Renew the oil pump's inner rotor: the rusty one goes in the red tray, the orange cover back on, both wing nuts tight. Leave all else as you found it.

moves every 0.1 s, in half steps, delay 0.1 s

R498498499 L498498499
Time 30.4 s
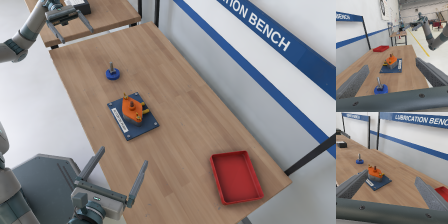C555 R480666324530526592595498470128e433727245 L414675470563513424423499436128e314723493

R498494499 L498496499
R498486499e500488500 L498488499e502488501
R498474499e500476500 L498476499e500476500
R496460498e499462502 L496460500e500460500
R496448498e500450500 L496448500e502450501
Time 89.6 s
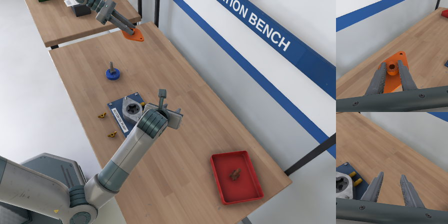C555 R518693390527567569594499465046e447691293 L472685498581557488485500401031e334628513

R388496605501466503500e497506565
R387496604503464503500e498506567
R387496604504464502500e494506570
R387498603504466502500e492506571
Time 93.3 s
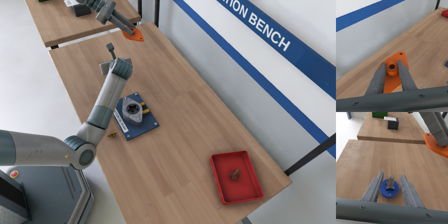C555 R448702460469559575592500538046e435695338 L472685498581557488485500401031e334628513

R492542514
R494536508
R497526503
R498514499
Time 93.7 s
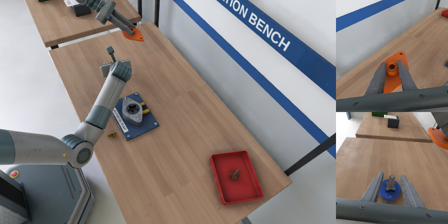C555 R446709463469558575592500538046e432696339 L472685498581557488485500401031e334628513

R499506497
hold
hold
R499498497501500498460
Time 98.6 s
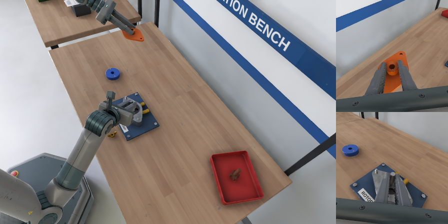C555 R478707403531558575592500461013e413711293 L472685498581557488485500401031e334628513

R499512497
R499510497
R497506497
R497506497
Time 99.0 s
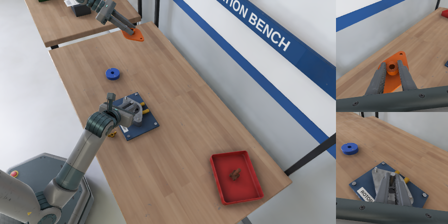C555 R478709403531558575592500461013e412711292 L472685498581557488485500401031e334628513

hold
R499498497500500500500
hold
hold
hold
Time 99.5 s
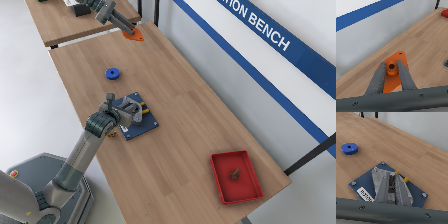C555 R478709403532557576592500461013e412711292 L472685498581557488485500401031e334628512

hold
hold
R499498497500500500533 L500496487
R497498497 L500496471500502500500
R496492494 L503498444500506500500
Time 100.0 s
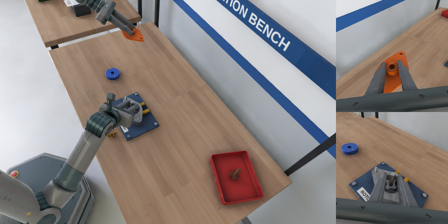C555 R478709403532557576592500461043e412711292 L472685498581557488485500401031e334628512

R494484489 L504500418500508500500
R492466479 L508500391500512500500
R492450470 L509500370500512500500
R497432454500504500500 L510500357500514500500e542524486
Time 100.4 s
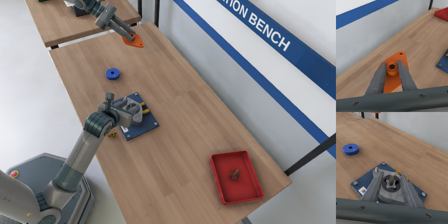C555 R477706402532557576592500461046e413711291 L473685485580557484481500402031e336630512

R506424439500508500500 L511502351500514500500
R524428419497514501500 L511500351500516500500
R543438401497520501500 L509502350500516500500
R560452387497524501500 L509502350500516500500e563532472
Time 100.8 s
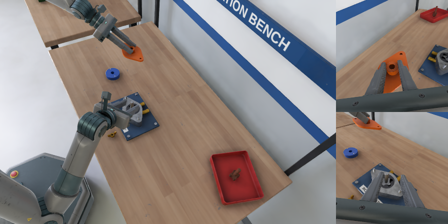C555 R479695392535558574590500457046e416709288 L475686462579558478473500404031e342635509

R572464377497528501500 L511500351500516500500
R578472368500532500500 L509500350500516500500
R581474365500534500500e501482441 L509502350500516500500
R581474365500534500500e498484446 L508504352500514500500
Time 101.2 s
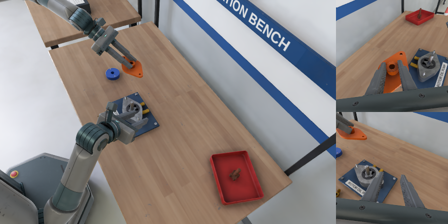C555 R490689372546559567582500443046e419705278 L477687439576558471465500406031e352641505

R583472366498534499500 L507506354499514497500
R580474367499534497500 L509510359499514497500e573540445
R580476367499534497500 L509518365499514497500e570538444
R573476377501532498500 L507526384500512500500
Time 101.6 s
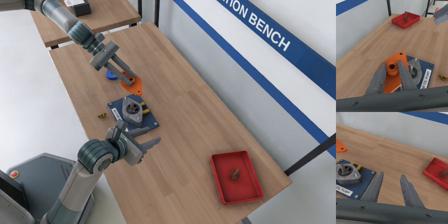C555 R503685351557559557571500429046e419702269 L478688416574557465458500409031e363648497

R565478391501528498500 L503530407500510500500
R548482419501522498500 L500530438
R533486442501516498500 L499528464498504499500
R517490468 L497518483
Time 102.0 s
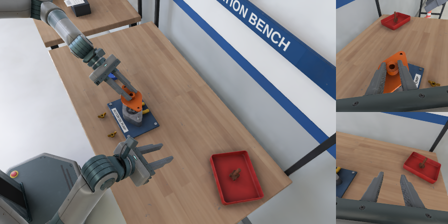C555 R514682333566558548559500419046e419699262 L479694400572558462453500412031e372654488

L496512494
hold
R498498499
hold
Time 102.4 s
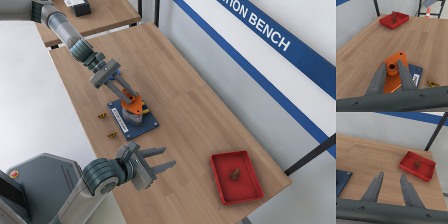C555 R515682331567558547558500418046e419699261 L479696400572557461453500412031e372656487

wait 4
R494498504 L496496505
hold
L496496505
R497496503
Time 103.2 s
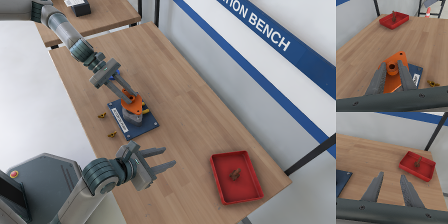C555 R515682331567558547558500418046e419699261 L479696400572557461453500412031e371656488

R497496503
hold
hold
L497498501
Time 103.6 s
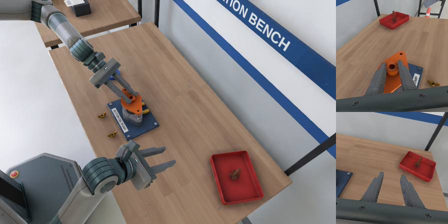C555 R515682332567558547558500418046e419699261 L479696400572557461453500412031e371656488

L497502501
L497508501
L497510501
L497512501
L496512500
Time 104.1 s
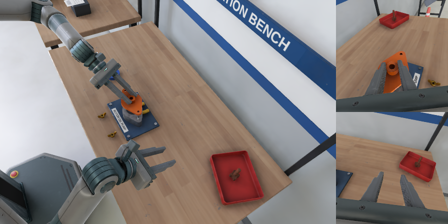C555 R515682332567558547558500418046e419699261 L479697400572557461453500412031e371657488

L496512500
L496512500
L497512501
L497512501
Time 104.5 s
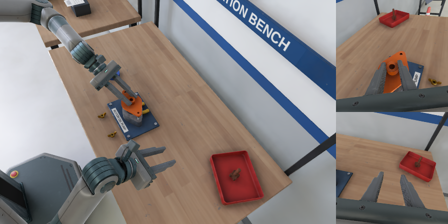C555 R515682332567558547558500418046e419699261 L479700400572557461453500412031e370658487

L497512501
L496512500e503500499
L496512500e503500499
L497510501e503500499
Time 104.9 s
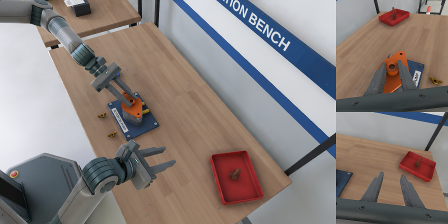C555 R515682332567558547558500418046e419699261 L479702400572557461453500412031e370659487

L497510501
L497510501
L497512501
L497512501
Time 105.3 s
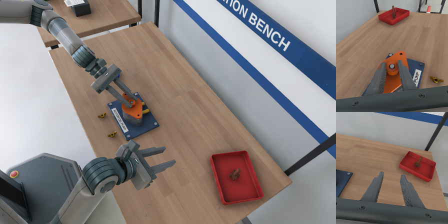C555 R515682332567558547558500418046e419699261 L479704400572557461453500412031e370660486

L497512501
L496512500
L496512500
L496512500
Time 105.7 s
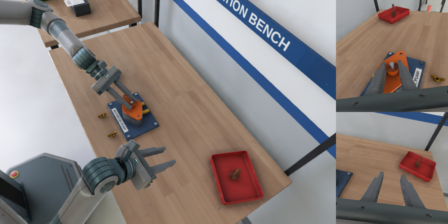C555 R515682332567558547558500418046e419699261 L479707400572557461453500412031e369662486

L497510501
L497510501
L497512501
L497512501
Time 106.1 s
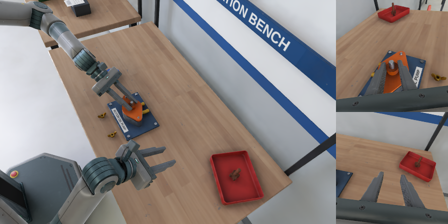C555 R515682332567558547558500418046e419699261 L479709400572557461453500412031e369663485

L497512501
hold
L496506500500500500500
hold
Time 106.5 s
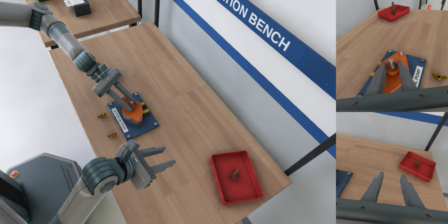C555 R515682332567558547558500418046e419699261 L479710400572557461453500412031e369664485

hold
L496506500502500501523
L496504500
L495494502
L489484504
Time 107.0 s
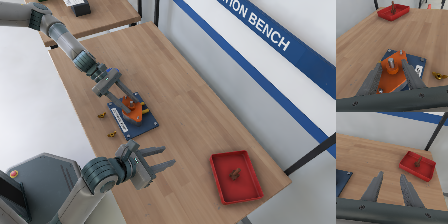C555 R515682332567558547558500418046e419699262 L479710400572557461453500412054e369664485

L482464510
L473444512e492466527
L466432511498498504500e495456531
L464430508498496510500e503450528
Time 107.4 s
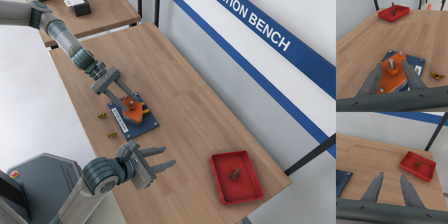C555 R515682332567558547558500418046e419699261 L477705402572558462453500412054e367660488

L469440497494490517500e518454515
L471456487495486526500e533460500
L476476476493480534500e549468485
L478490466493478539500
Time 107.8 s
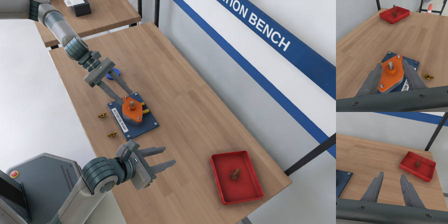C555 R515682332567558547558500418046e419699261 L472697402569562463457495410054e369655490

L480502462493474541500
L480504462494472541500
L480506462494470541500
L478506461496470542500
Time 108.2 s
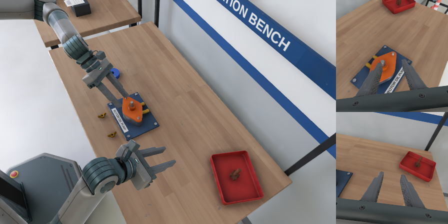C555 R515682332567558547558500418046e419699261 L469696396559575469472484406054e378652485

L478506461497470540500
L478504461499468541500
L478504461500468539500
L477502463500466538500e562482436
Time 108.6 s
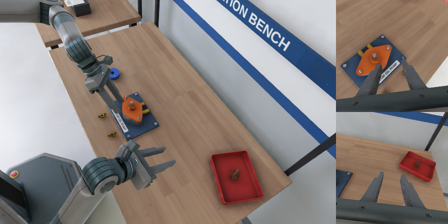C555 R515682332567558547557500418046e419699261 L466698390545586476492477403054e389650476

L477502463503466537500e560480435
L477502463505464537500
L477504463506464536500
L477502463508464535500
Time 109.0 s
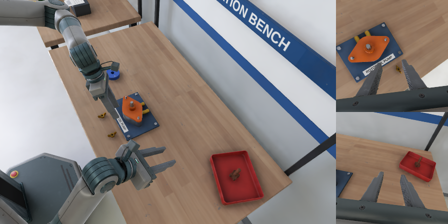C555 R515682332567558547557500418046e419699262 L463698384530594485515479403054e398647466

L477500463509464533500
L477502463509464533480
L480508467511466529500
L482518472511470525500
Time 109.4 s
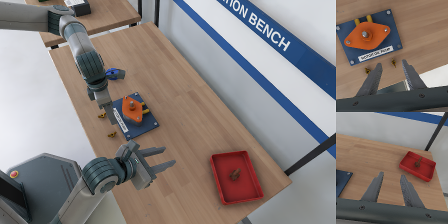C555 R515682332567558547557500418046e419699262 L460699378513599493538489408042e406646454

L486536478509476519500
L487550485505484513500
L491560491503490508500
L495560498
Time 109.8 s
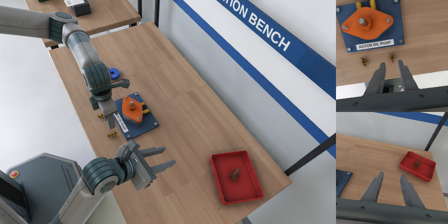C555 R515682332567558547558500418046e419699262 L458704374501600500551499414034e410647444

L496552498
L498538499
L498520499
hold
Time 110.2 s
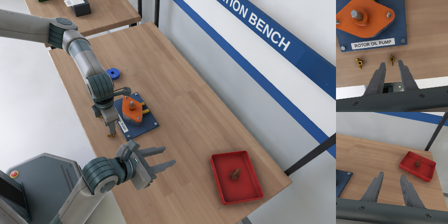C555 R515682332567558547558500418046e419699262 L458713374500600500553500415034e409651443

L497502501
hold
hold
hold
L497504501
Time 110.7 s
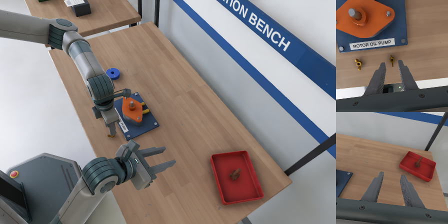C555 R515682332567558547558500418046e419699262 L458714374500600500553500415034e408652442

L497510501
L497522501
L497532501
L497542501
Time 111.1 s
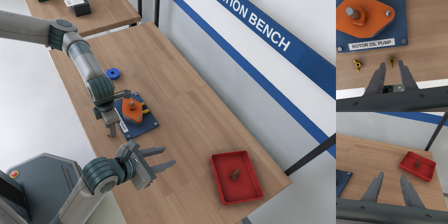C555 R515682332567558547558500418046e419699262 L458717374500600500553500415034e408653442

L497546501
L497544501
L497536501
L497524501
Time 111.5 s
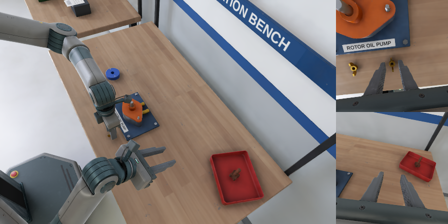C555 R515682332567558547558500418046e419699262 L458724374500600500553500415034e407656442

L497514501
hold
hold
hold
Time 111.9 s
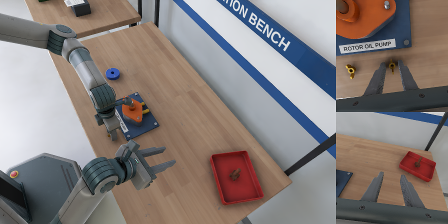C555 R515682332567558547558500418046e419699262 L458726374500600500553500415034e406658441

hold
L496498498500500500466
hold
hold
hold
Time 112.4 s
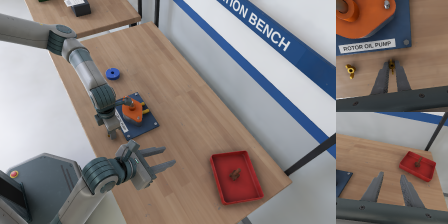C555 R515682332567558547558500418046e419699262 L458727374500600500553500415017e406658441

L497496501
L497490501
L499478502500498500500
L501462503500494500500
L505442504500486500500
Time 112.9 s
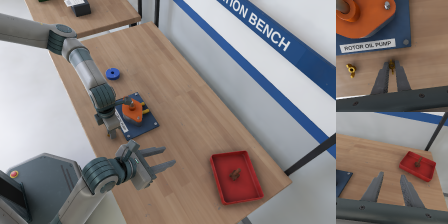C555 R515682332567558547558500418046e419699262 L458724374500600500554500416017e406657441

L510424507500476500500
L520416514500466500500
L533416519500458500500
L548426529500454500500
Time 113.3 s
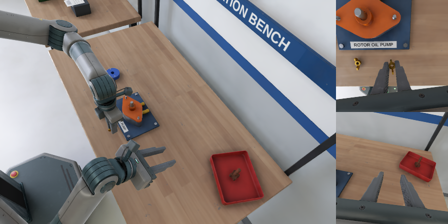C555 R515682332567558547558500418046e419699262 L460714375500600500564500424017e408653442

L565444536500450500500
L577462544501450498500
L584480547501452498500
L580494545501456498500
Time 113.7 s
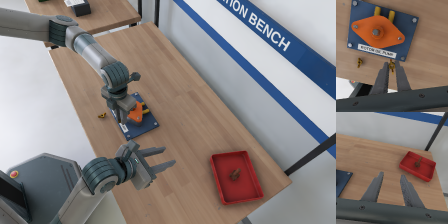C555 R515682332567558547558500418046e419699262 L471705380499600500583501444017e411647441

L571504541501464498500
L555510534501474498500
L538514524501484498500
L524514515
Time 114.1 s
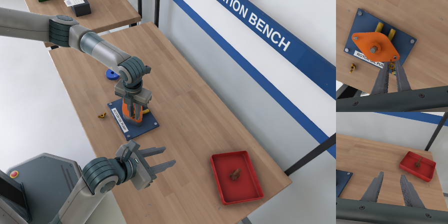C555 R515682332567558547558500418046e419699262 L482706386499600500592501460017e413644437

L514510508
L505506504
hold
L497500501
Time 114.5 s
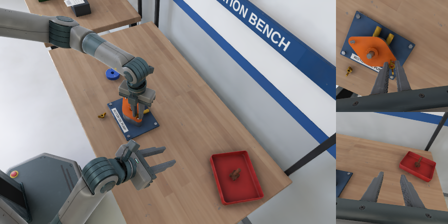C555 R515682332567558547558500418046e419699262 L485708388500600500593500463017e414643435

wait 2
L497500501
L497504501
L497510501
L497514501
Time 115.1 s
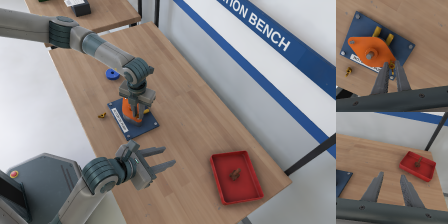C555 R515682332567558547558500418046e419699262 L485709388500600500593500463017e414644435

L497516501
L497514501
hold
hold
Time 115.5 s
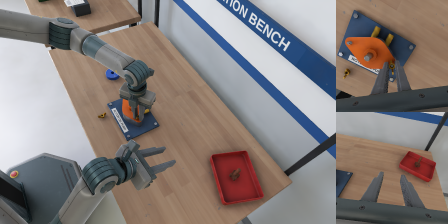C555 R515682332567558547558500418046e419699262 L485711388500600500593500463017e414645434

hold
hold
L495502502500546500500
L496502500500592500500
L496502500500632500500
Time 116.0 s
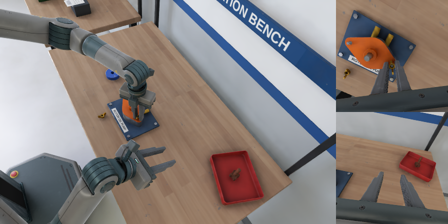C555 R515682332567558547558500418046e419699262 L485711388500600500591500459017e414645434

L496502500500646500500
L496502500500652500500
L496502500500644500532
L496498500500606500500
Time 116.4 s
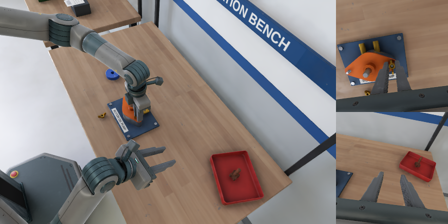C555 R515682332567558547558500418046e419699262 L485711388500600500540500408017e415641436

L496496500500562500500
hold
hold
hold
